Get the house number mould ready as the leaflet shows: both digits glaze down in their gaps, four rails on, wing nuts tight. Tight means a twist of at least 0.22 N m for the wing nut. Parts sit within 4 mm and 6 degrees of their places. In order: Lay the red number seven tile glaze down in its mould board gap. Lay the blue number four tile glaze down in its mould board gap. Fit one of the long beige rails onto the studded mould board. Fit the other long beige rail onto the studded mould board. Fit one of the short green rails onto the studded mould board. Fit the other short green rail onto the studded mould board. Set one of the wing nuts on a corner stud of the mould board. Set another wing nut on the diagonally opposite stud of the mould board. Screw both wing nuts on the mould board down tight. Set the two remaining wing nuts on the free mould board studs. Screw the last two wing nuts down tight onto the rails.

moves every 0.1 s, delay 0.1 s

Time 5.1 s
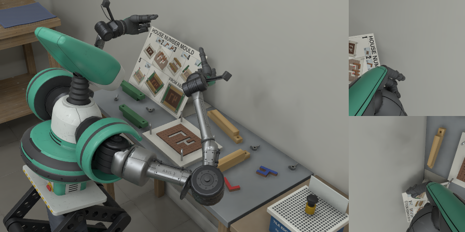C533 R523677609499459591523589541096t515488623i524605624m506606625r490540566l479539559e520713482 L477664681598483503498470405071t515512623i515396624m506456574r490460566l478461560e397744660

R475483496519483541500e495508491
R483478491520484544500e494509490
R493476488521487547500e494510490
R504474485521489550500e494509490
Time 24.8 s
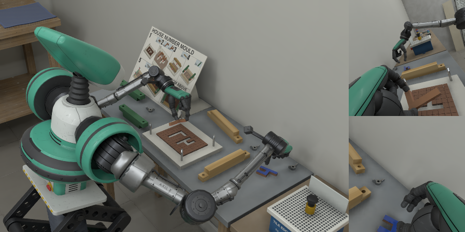C533 R587758567495598518558488581026t515527625i524567626m506567626r490540566l479539559e516735487 L505748622517589458427540556022t515479624i515429625m506455563r490458556l478459551e409753650

R506510501488502492500 L502510500517506502500
L502510500517506501500
L501510499516507501500
R500500499 L501510499516507501500
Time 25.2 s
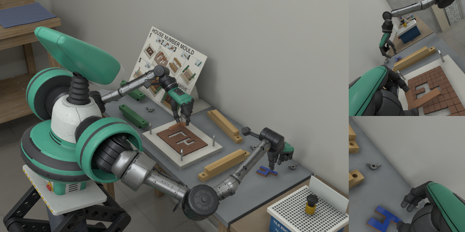C533 R590761567503600505559494581026t515527625i524567626m506567626r490540566l479539559e516735488 L506753623512597480433522571022t515479624i515429625m506455563r490458556l478459551e413749652

L501511499516507501500
R500500500499500500500 L500511498516507502500
R499499500 L500509498513506501500
R499499500500500500500 Lt500489498r500499499
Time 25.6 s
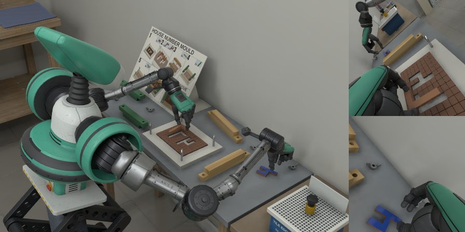C533 R590761567503600504559495581026t515527625i524567626m506567626r490540566l479539559e516735489 L506758623509600503440503580022t515479624i515429625m506455563r490458556l478459551e416746653

hold
hold
hold
R500510500 L499504499499500502500
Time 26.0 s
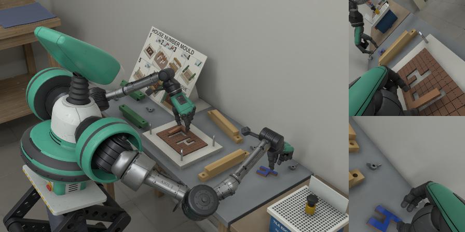C533 R590761567503600504559495581026t515527625i524567626m506567626r490540566l479539559e516735488 L506758624509599506442501581022t515479624i515429625m506455563r490457556l478459551e416746653

R499520499 L498508498498500504500
R499521500 L499509498
R500516500 L500507499
R500508500
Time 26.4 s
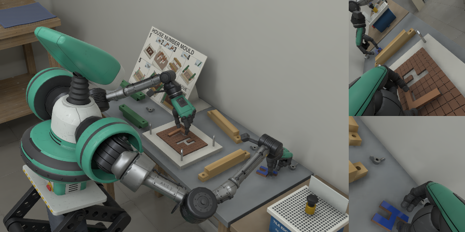C533 R590769567503600504559495581026t515526625i524567626m506567626r490540566l479539559e515737488 L506762623506600504442500581022t515479624i515429625m506455563r490457556l478459551e416746652

L499501500
hold
Rt500499500
Rt500503500i500496500m501497500 Lt500491498i501509498
R499502500t500506500i500494500m501494500 L501500500t500497500i500503500
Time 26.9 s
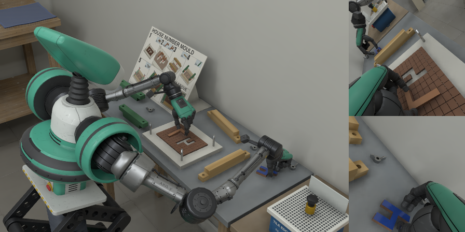C533 R590769567503600504559495581025t515527625i524567626m506567626r490540566l479539559e515738488 L506762623506600504442500581022t515479624i515429625m506455563r490457556l478459551e416747652

R499501500i500494500 Lt500501500i500499500
R500501500t500507500i500494500m500494500 Lt500501500i500499500
Rt500506500i500494500m500494500 L500498500t500502500i500498500
Rt500506500i500494500m500494500 L500491500t500502500i500498500
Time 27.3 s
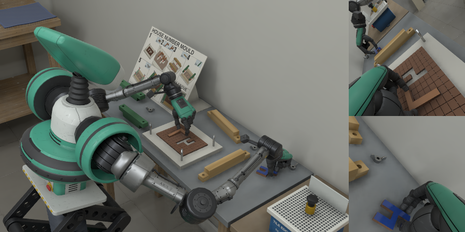C533 R590769566503600504559495581013t515532625i524560626m507560626r490540566l479539559e515737488 L506762623506600504442500581025t514481625i515427626m506455563r490457556l478459551e416747652

Rt500507499i500493499m500494499 L500484500t500505500i500494500m500500502r500501501l500501501
Rt501506498i500497499m499498499 L500477500i500494500m500501505r500501502l501502503
Rt501510497i499496498m499497498r500501499l500500499 L500473500t501504500m500502507r500502506l500502505
Rt501515495i498495498m499495497r500500497l501500497 L501474500m500501507r500501504
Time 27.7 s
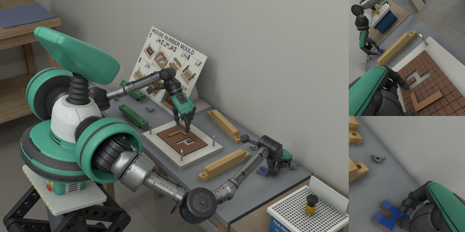C533 R590769567503600504559495581009t515533625i524557626m506557626r490540566l479539559e515737488 L506755623506600504442500581032t514485625i514421626m506456566r490458557l479460553e419743653

Ri498494498 L501478500m500500506l500500502
Rr500500497 L500487500r500502503l501500502
Rm500494497r500500497l501500498 Lr500502503
Rt502513496l500500498 Lm500500501r500501503
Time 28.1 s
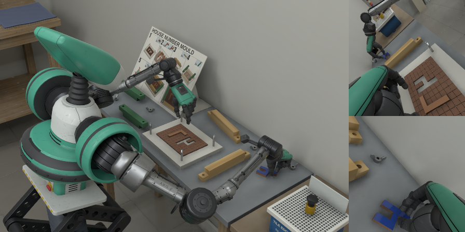C533 R590769566503600504559495581007t515535625i523557626m506557626r490540563l479539556e515738488 L506747623506600504442500581033t515486625i514420626m506456573r490460562l479461557e421741653

Rr500500497l500500498 Lr500500502l500500502
Rr500500497l500500498
Lt500503500i501496500m500500504r500499501
Rr500501497l500501498 Lt500510501i504487501m499495523r500499501
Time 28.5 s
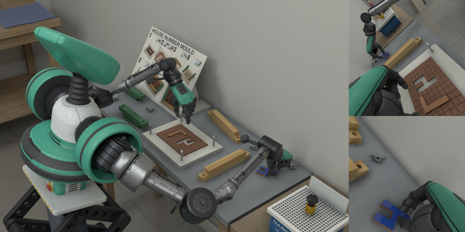C533 R590769566503600504559495581007t515535625i523557626m507557625r490540559l479539553e515738488 L506747623506600504442500581034t515487625i515420626m506457575r490461565l478461559e421741653

Lt500519500i506479500m499472544
Lt500522499i506480499m500448545
Lt500516498i506487498m501448528l500500501
Rr499501499l500501499 Lm502462508
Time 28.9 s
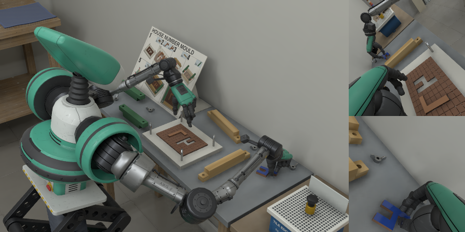C533 R590769566503600504559495581007t515535625i523557626m507557625r491541557l479540552e515738488 L506747623506600504442500581090t515510624i522397625m506412625r490460566l478461559e421741653

Lm501482500
hold
R500499500500501500500r500502499 L500498500499500500500t500498501i500505501m500503500
R500492500500502503500 L496493501493500496500t500492501i500511501m500511500
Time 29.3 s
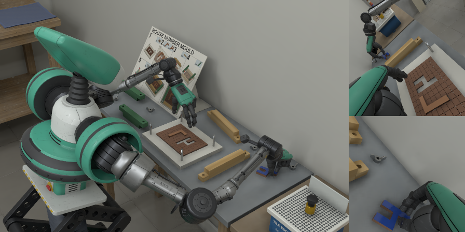C533 R590769566503600504559495581007t515535625i523557626m507557625r490542556l478541551e515738488 L506747623506600503442501581096t515512623i524396625m506395625r490460566l478461560e421741653

R500485501500503506500 L492486502488500492500t500487501i500514501m500512500
R498481502500506510500 L489482503485501490500t500487501i500511500m500511500
R495483502500509514500 L488481503484501490500i500511500m500512500
R492485503500509516500 L488481503484500490500i500510500m500512500
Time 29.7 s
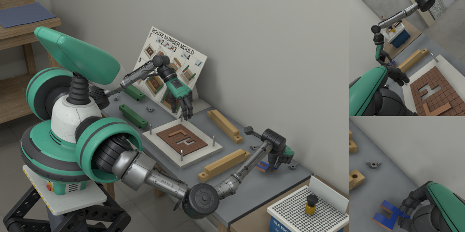C533 R588763567489599505566504575007t515535625i523557626m507557625r490543556l478541551e518735492 L502740623519597483444525579071t515497626i524412626m506410625r490460566l478461560e413746654

R490486504500509517500 L488480503485501490500t500498498i500504500m500505500
R486486506500509517500 L488479504485501490500t500493499i500504500m500504500
R483486507500509516500 L488480504485500490500t500498500i500501500m500501500
R480486508500509516500 L487481504485500491500t500498500i500504499m500505499r500500499l501500499
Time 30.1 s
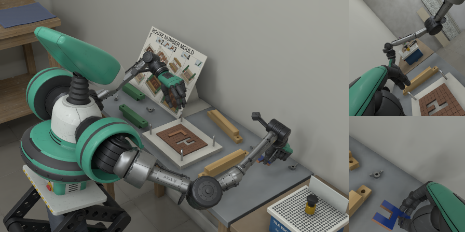C533 R582757570465593509572521566007t515535625i523557626m507557625r490543556l478541551e520732497 L498731624533586462450550571059t515492624i524418626m506418626r490460566l478461560e407751652

R478487508500509516500 L488481503485501490500t500499500i500501500m500501500r500500501l501500500
R476487509500509516500 L490483502484501490500t500496500
R473487510500509517500 L492485501484501490500t500496500r500500501
R471487510500509517500e500500502 L493487499485501490500t500498500i500501500m500501500
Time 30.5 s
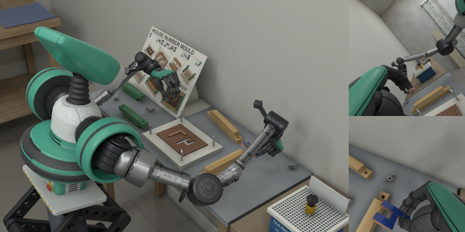C533 R570751574445582515574539555007t515535625i523557626m507557625r490543556l478541551e520732500 L493723624544569443460572557056t515490625i524419626m506419625r490460566l479461560e403758647

R470488510500509517500 L494490498485501490500t500495500i500503500m500503500r500500498l500500499
R468488511500509517500 L496493497485501490500t500499500i500501500m500501500r500500499l499500500
R467489512500509517500 L499496495485501491500t500499500i500499500m500499500l499500500
R466489512500509516500 L502500494485500491500r500500501l500500501
